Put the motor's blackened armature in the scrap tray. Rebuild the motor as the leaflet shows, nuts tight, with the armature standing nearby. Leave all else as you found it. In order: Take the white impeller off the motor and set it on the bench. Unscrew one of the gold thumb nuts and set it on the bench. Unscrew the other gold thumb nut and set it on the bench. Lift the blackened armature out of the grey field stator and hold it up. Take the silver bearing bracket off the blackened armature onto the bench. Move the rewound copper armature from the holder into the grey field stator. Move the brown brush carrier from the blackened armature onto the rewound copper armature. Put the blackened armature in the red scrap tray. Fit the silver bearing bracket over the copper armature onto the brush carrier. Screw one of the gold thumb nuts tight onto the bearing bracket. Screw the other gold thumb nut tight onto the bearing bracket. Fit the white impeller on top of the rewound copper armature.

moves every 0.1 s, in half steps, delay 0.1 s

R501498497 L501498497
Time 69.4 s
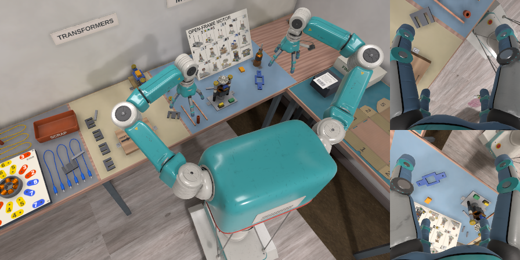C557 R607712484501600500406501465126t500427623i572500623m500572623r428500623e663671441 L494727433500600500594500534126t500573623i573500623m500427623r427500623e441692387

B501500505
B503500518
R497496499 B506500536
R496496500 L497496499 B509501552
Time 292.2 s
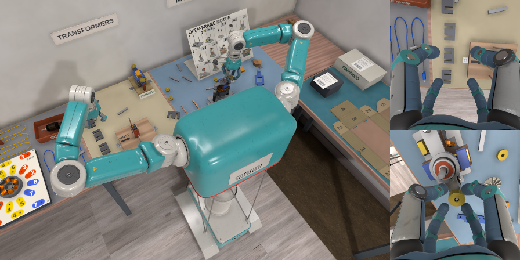C557 R548744490500600500548500588031t500478623i522500623m500523623r478500623e620688498 L397724411482595527523478595060t500537623i537500623m500463623r463500623e410681324

R502498499500382500500
R502498499500384500500
R502496499500382500500e501508502
R501496497501382502500
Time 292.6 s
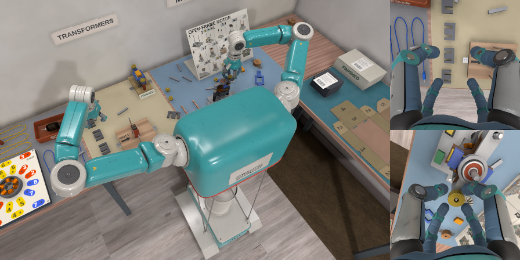C557 R549744490501600500465500594031t500478623i522500623m500523623r478500623e620690499 L397724411482595526523478595060t500537623i537500623m500463623r463500623e410681324

R501498497501382502500
R502498499500384500500e501508502
R500498500500394500500
R500498500500412500500
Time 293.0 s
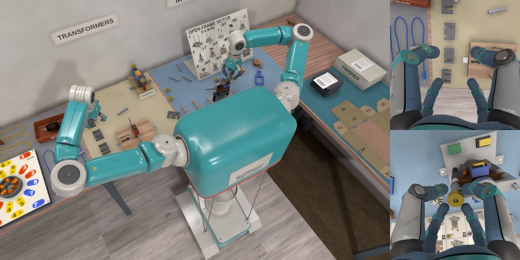C557 R549744490500600500406500535031t500478623i522500623m500523623r478500623e620692499 L397724411482595527523478595060t500537623i537500623m500463623r463500623e410681324

R500498500500446500500
hold
hold
hold
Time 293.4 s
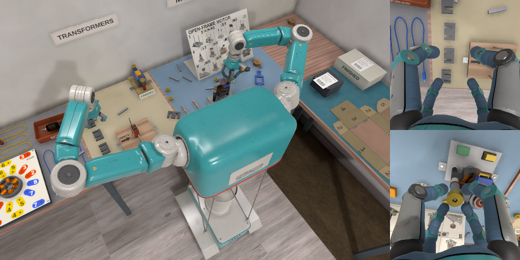C557 R549744490500600500400500503031t500478623i522500623m500523623r478500623e620693500 L397724411482595527523478595060t500537623i537500623m500463623r463500623e410681324

Rt500505500i495500500m500495500r505500500
R502498499503510501500
R502498499503540501500t500505500i495500500m500495500r505500500
R501498497500572500500t500505500i495500500m500495500r506500500
R501498497498596501500t500505500i495500500m500499500r501500500e499486496
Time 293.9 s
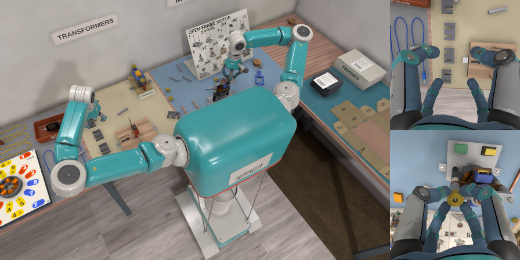C557 R549744490500600501403500523023t500483623i517500623m500519624r481500624e620693499 L397724411482595527523478595060t500537623i537500623m500463623r463500623e410681324

R499498498498610501500t500501500i498500500m500497499r503500499
R501498497500616500500t500507496i489500494m500487494r513500493
R499498498500618500500t500512493i481500489m500478489r521500489
R499498498500618500500i481500488m500478488r521500488
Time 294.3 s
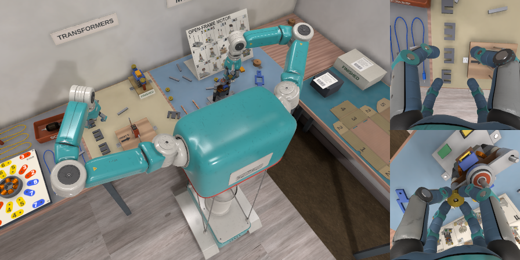C557 R549744490500600501449499586020t500485623i516500624m500519624r483500623e620691499 L397724411482595526523478595060t500537623i537500623m500463623r463500623e410681324

R501496497498618501500t500512493i480500488m500478487r521500488e499486496
R502496499498618501500t500513492i479500487m500476486r522500487
R502496499500618500500t500514491i477500485m500474484r524500485
R502496499500618500500t500515491i475501484m500473483r525501485
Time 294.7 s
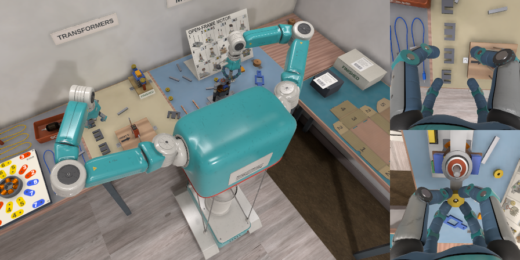C557 R548744490500600500532500595019t500486622i515500623m500518623r484500623e620688498 L397724411482595527523478595060t500537623i537500623m500463623r463500623e410681324

R502496499500614500500i475501484m500473484r525501485e499486496
R501498497500490500500i476501485r525501485
Ri476501485r525501485
hold
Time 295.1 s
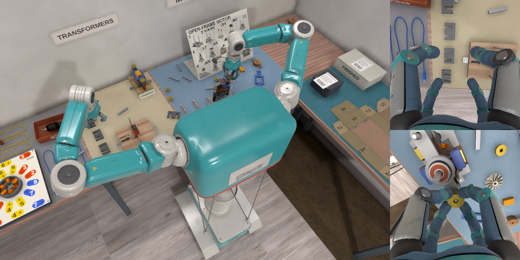C557 R548744490500600501558500581018t500487622i515500623m500519623r484500623e620687498 L397724411482595526523478595060t500537623i537500623m500463623r463500623e410682324

R502496499
Ri476501485r525501485
Ri476501485r525501485
R502498499500514500500i476501484m500472483r525501485
R502498499500532500500i476502484r525502485
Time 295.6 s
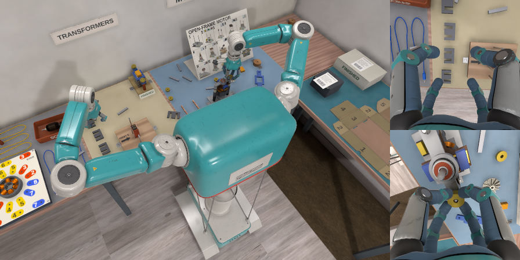C557 R548744490500600501557500582018t500487622i515500623m500518623r484500623e620688498 L397724411482595527523478595060t500537623i537500623m500463623r463500623e410682324

R502496499500544500500i476502484m500473483r525502485
R502496499500546500500i476502485r525502485
R503496497500546500500i477502485r525502485
R503496497500546500500t500514492i476502485m500472483r526502485
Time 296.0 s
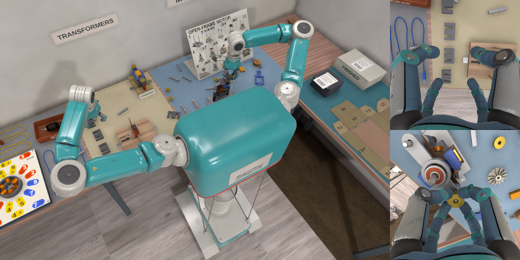C557 R548744490500600501579500561018t500487622i515500622m500519623r484500623e619687498 L397724411482595526523478595060t500537623i537500623m500463623r463500623e410682324

R502498499500532500500i476502485r525502485
Ri475502484r524502485
Ri476503484r524503485
Ri475503484r524503485
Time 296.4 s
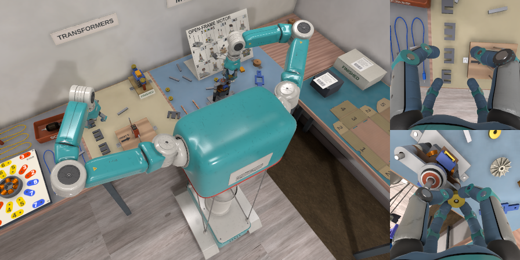C557 R548744490500600501588499547018t500487622i515500623m500519624r484500623e619687498 L397724411482595527523478595060t500537623i537500623m500463623r463500623e410682324

Rt500511494i479502487m500475486r521502488
R504496499t500505498i490501496m500489496r509501496
Rt500499500i501500500m500501500r499500500
Rt500498500i501500500m500502500r498500500
Rt500497500i502500500m500503500r497500500
Rt500497499i503500499m500504499r496500499
R501498497500502500500t500493500i505500499r495500500
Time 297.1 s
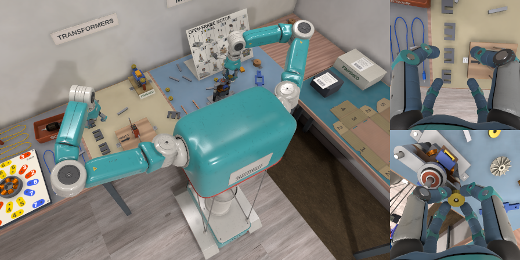C557 R548744490500600501589500546024t500484623i519500624m500521624r482500623e620687498 L397724411482595527523478595060t500537623i537500623m500463623r463500623e410682324

Ri505500499
R500496500t500495501i504500500m500501500
Rr498500500
hold
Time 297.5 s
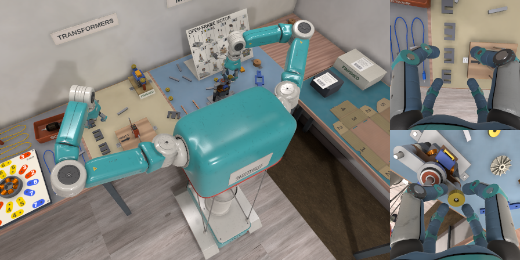C557 R548744490500600501589500546033t500477623i523500623m500524623r477500623e620687498 L397724411482595527523478595060t500537623i537500623m500463623r463500623e410682324

R499488498
R499478498
R496462506500484500500
R492450518500466500500
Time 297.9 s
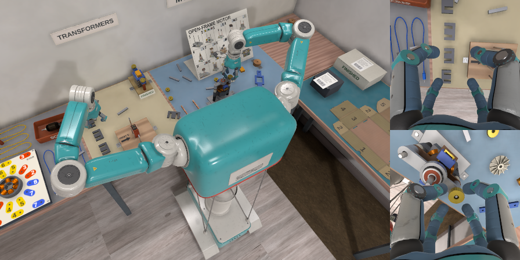C557 R548741490500600501588499547034t500477623i524500623m500524623r476500623e619686498 L397724411482595527523478595060t500537623i537500623m500463623r463500623e410682324

R478458543500454500500
R467476567500448500500
R459498585500442500500e458512515
R457516591501434502500
